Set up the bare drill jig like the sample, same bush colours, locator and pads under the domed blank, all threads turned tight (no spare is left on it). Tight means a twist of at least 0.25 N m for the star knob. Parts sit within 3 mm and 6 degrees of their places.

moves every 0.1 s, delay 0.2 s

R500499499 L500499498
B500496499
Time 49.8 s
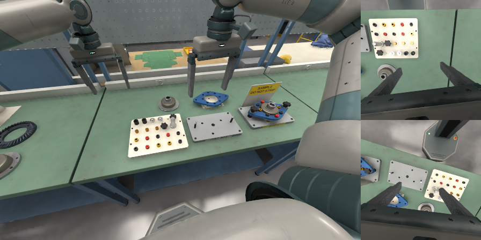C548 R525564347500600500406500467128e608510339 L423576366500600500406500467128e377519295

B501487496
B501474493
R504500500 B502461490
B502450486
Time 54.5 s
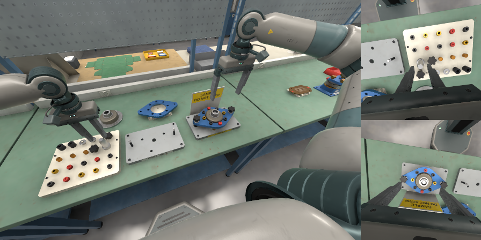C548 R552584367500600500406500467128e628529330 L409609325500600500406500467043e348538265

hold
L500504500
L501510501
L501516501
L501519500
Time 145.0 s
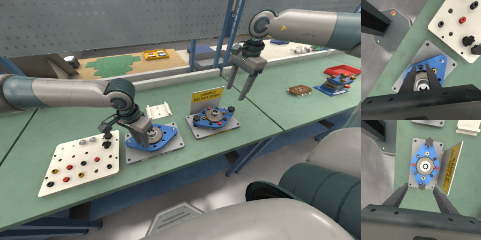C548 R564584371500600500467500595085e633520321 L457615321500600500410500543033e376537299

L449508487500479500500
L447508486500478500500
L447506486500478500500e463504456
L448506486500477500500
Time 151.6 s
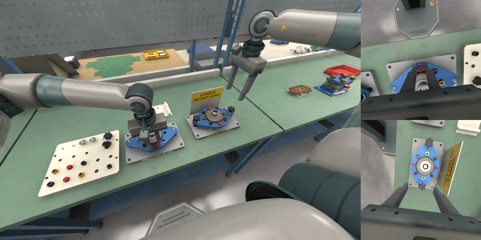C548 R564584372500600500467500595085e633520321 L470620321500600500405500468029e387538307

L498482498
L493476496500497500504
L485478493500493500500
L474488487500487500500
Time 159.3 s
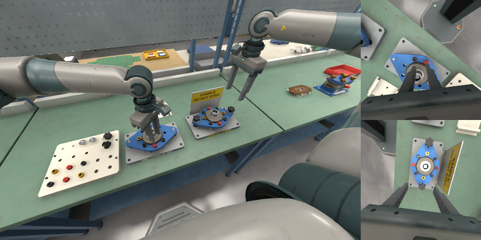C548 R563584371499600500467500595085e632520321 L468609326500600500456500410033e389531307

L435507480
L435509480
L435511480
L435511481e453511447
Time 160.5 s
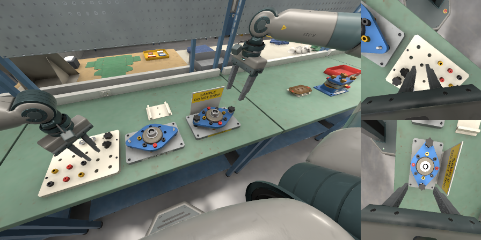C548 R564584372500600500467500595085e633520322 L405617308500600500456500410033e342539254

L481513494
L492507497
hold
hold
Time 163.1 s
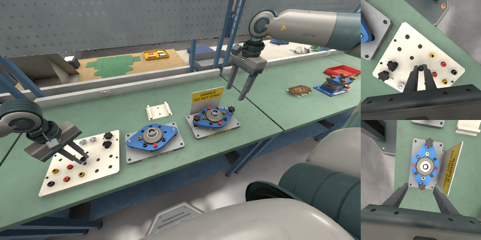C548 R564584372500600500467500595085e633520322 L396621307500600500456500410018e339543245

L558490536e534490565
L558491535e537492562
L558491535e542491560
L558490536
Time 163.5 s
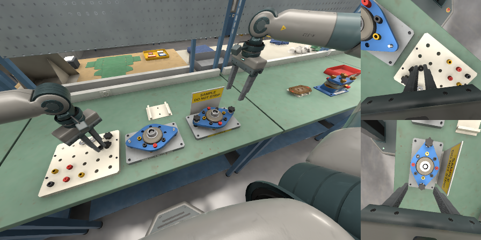C548 R564584372500600500467500595085e633520321 L414617318499600500456499410018e348539266

L558490536
L557489536
L555491534
L545497528
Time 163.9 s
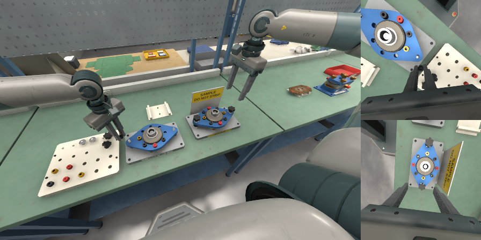C548 R564584372500600500467500595085e633520321 L435613332499600500456499410018e366535290

L533504520
L518506511
hold
hold
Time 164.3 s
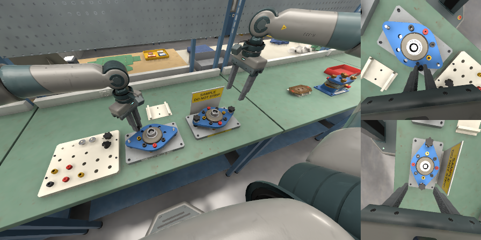C548 R564584371500600500467500595085e632520321 L449612341499600499456499410018e376535299

hold
hold
hold
L499503498
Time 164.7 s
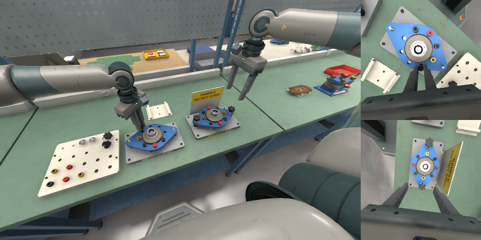C548 R564584371500600500467500595085e633520321 L451613342500600500456500410018e378536300

L498507498
L498512498
L498514498e500506501
L499513498
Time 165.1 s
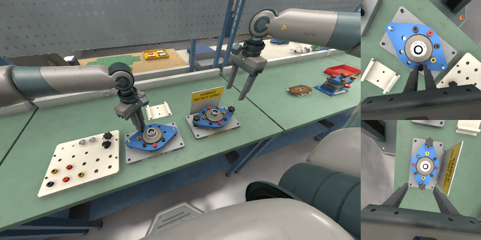C548 R564584371500600500467500595085e633520321 L451615342500600500456500410018e378537300

L499510499
hold
hold
hold
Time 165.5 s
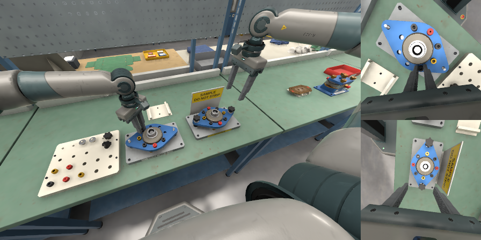C548 R564584372500600500467500595085e633520321 L451619342500600500456500410018e378538300

L500500499500500500511
hold
hold
hold
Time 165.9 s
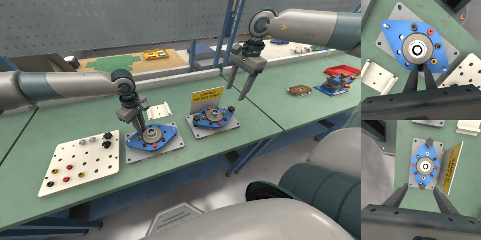C548 R564584372500600500467500595085e633520321 L451619342500600500456500410029e378539301

L499493498
L498482498
L491476494500502500504
L479479487500507500500
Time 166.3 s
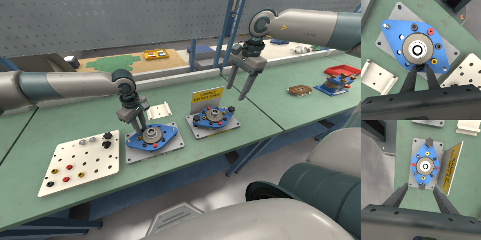C548 R564584371500600500467500595085e633520321 L451619342500600500456500410029e378538301

L463490477500512500500
L450502470500515499500
L443508466500517499500
L440509464500518500500e454506451
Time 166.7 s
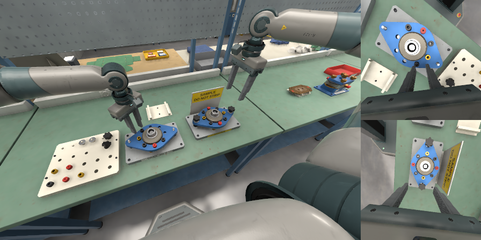C548 R564584371499600500467500595085e632520321 L445613339499600500451500413033e372535296

L440506463500519500500
L440505463500519501500
L440505463499519501500
L439505463499519501500
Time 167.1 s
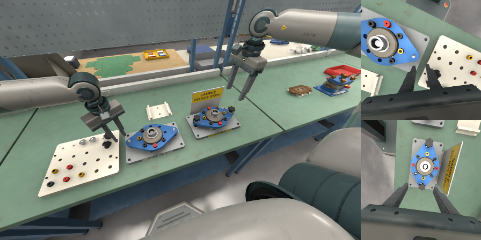C548 R564584372500600500467500595085e633520321 L427616328500600501434501425033e357538279

L439505463500519500500
L439505463500519500500e472507434
L439505463500519500500e476507433
L440504463500519501500e481505434
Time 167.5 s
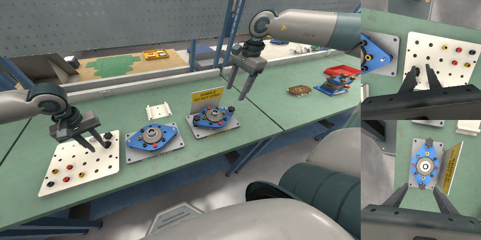C548 R564584372500600500467500595085e633520321 L406617316500600500419500441033e344541258

L447507467500517501500
L459512474500513501500
L474513483499509501500
L487509492
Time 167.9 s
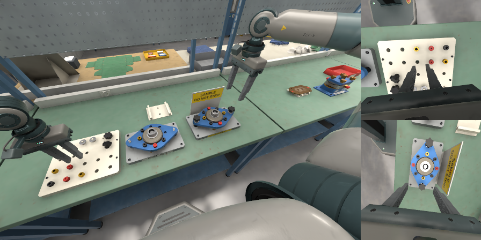C548 R564584372500600500467500595085e633520322 L387619304500600501408501460033e336543235

hold
L499500499500500500500
L500499499
hold
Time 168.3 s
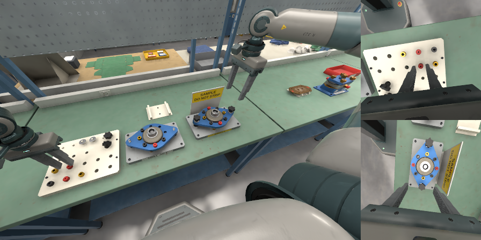C548 R564584372500600500467500595085e633520322 L380623300500600500405500468033e335545228

L500500499
L501504499
L501509499
L501512499
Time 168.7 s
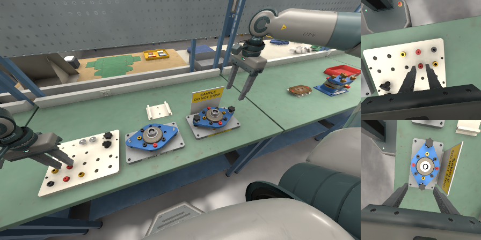C548 R564584372500600500467500595085e633520322 L380623300500600500405500467033e335545228

L501513498
L501511498
L500508499
hold
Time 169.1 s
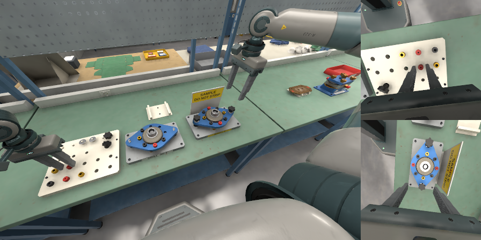C548 R564584372500600500467500595085e633520322 L380626300500600500405500467033e335546228

hold
hold
L501499499500500500468
hold
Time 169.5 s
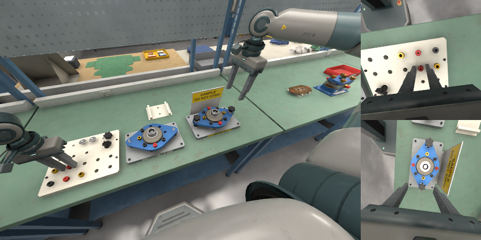C548 R564584372500600500467500595085e633520322 L380628300500600500405500467033e335547229

hold
hold
L500498499
L500488499
L503477500
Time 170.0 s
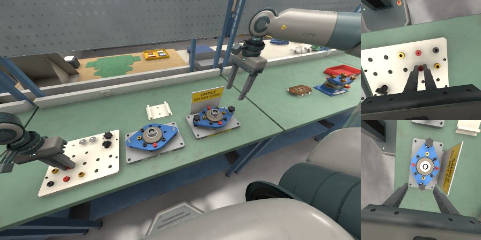C548 R564584372500600500467500595085e633520322 L380628300500600500405500467018e335547229

L514470507
L527471516
L542478526e511485551
L552486533e516485563
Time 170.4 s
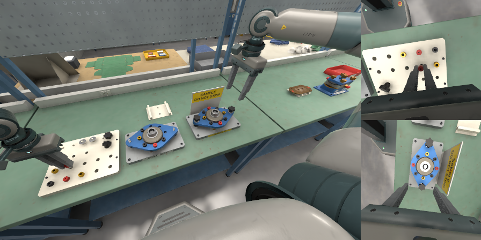C548 R564584372500600500467500595085e633520322 L382622301500600500406500467018e336544232

L558491536
L560493536
L561492536
L561492536
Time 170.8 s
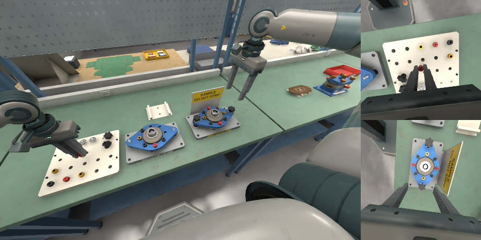C548 R564584372500600500467500595085e633520322 L399617312500600499406499467018e342540254

L560492536e538491564
L560491536
L559490537
L560490537
